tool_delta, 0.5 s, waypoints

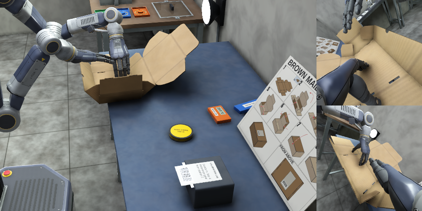R -256 709 1268, 15 98 9, 69 -17 70, 30, tips 55 104 75, 27 143 97, 4 154 102, -17 142 101, -40 123 85. L -177 803 1469, 1 100 -3, -22 3 98, 96, tips 15 11 122, 21 -106 124, 4 -106 125, -13 -107 122, -29 -104 102. Base. Camera 1638, 0 55 83, 100 0 0

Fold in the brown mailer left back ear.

R516563497504501523501t500500500i500500500m500500501r499502497l500500500 L500502510500501500491t498497501i500500500m501504502r500500500l500500500 B500500500
